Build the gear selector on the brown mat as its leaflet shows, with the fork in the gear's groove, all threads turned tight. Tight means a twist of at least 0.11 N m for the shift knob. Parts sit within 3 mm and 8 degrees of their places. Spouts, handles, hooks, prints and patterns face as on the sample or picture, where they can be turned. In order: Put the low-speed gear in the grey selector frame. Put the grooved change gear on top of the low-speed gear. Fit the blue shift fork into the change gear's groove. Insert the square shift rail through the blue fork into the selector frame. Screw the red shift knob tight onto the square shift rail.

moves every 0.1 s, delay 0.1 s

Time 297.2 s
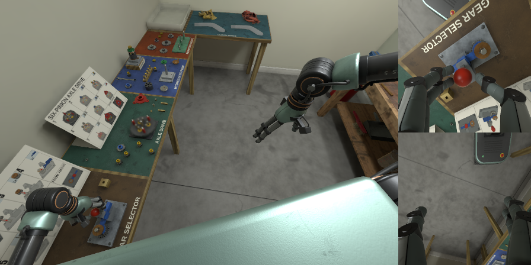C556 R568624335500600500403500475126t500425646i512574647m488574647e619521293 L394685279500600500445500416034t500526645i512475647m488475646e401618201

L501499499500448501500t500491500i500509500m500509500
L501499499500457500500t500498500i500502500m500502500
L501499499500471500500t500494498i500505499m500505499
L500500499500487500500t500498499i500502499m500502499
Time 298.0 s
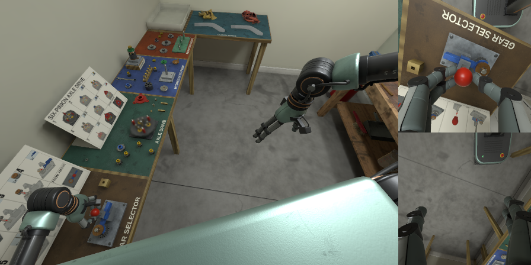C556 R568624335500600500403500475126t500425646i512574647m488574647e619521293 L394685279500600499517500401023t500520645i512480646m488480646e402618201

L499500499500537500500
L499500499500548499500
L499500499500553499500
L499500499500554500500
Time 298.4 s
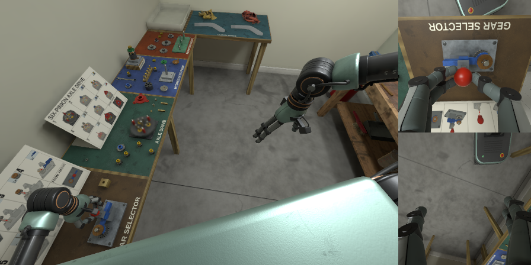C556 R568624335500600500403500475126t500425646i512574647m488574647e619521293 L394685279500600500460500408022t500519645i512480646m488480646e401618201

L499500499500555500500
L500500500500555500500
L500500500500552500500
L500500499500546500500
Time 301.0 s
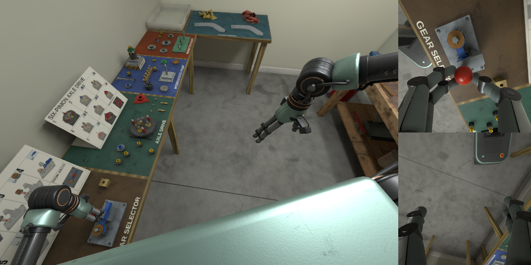C557 R568624335500600500403500475126t500425646i512574647m488574647e619521293 L394685281500600500415500552021t500519645i512478647m488483646e403619202

hold
L499500497500502500500t500491497i500511497m500503499
L498500496500503500500t500497499i500504499m500501500
Lt500501500i500499500m500499500
L498499496t500502500i500498500m500498500
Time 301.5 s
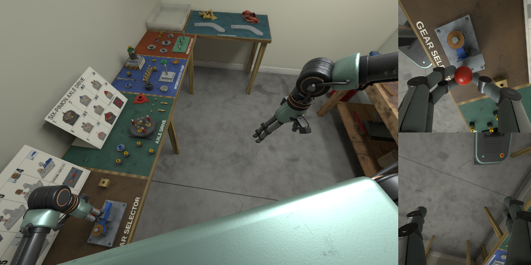C557 R568624335500600500403500475126t500425646i512574647m488574647e619521293 L394685281500600500416500554023t500520645i512477647m488483646e402619202

L498495496t500503500i500497500m500496500
L499489496t500504500i500496500m500495500
L500479496t500508500i500494500m500489500
L502472495i500496500m500491500
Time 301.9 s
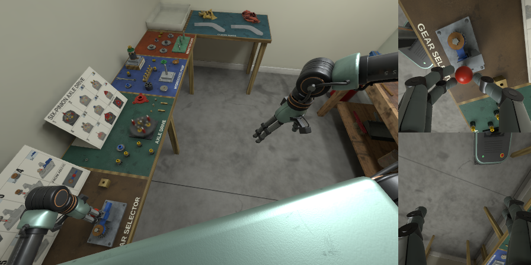C556 R568624335500600500403500475126t500425646i512574647m488574647e620521293 L394682280500600500416500554031t500524645i512474647m488478647e399616201

L508474489m500494500
L513481483
L512488484
L509493488
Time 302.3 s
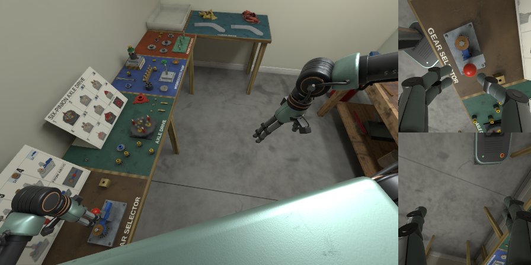C557 R568624335500600500403500475126t500425646i512574647m488574647e619521293 L398672275500600500416500554042t500530645i512471647m488471647e391608195

L504498493
L501499497
hold
hold
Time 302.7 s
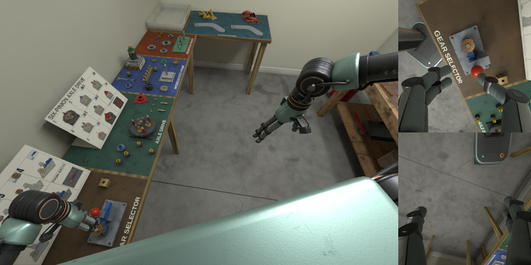C556 R568624335500600500403500475126t500425646i512574647m488574647e619521294 L399671273500600500416500554042t500530645i512471647m488471647e391607195

hold
hold
hold
hold
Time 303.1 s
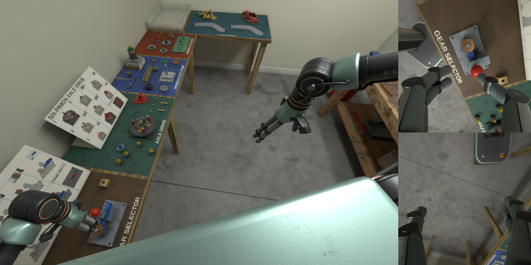C556 R568624335500600500403500475126t500425646i512574647m488574647e619521293 L399671273500600500416500554042t500530645i512471647m488471647e391607194

hold
hold
hold
hold
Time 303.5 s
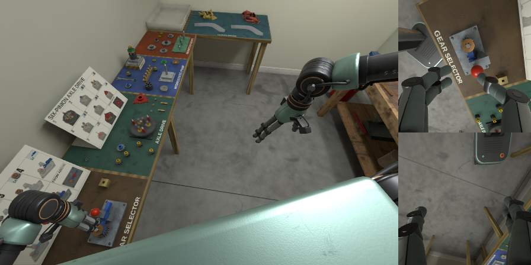C556 R568624335500600500403500475126t500425646i512574647m488574647e619521294 L399671273500600500416500554042t500530645i512471647m488471647e391607194

hold
hold
hold
hold
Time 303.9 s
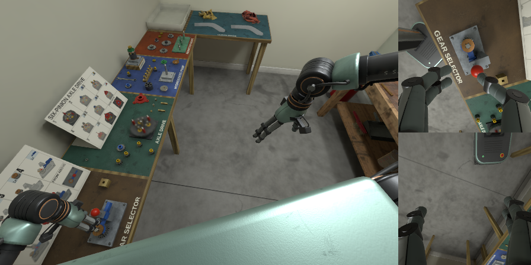C556 R568624335500600500403500475126t500425646i512574647m488574647e619521293 L399671273500600500416500554042t500530645i512471647m488471647e391607194

done
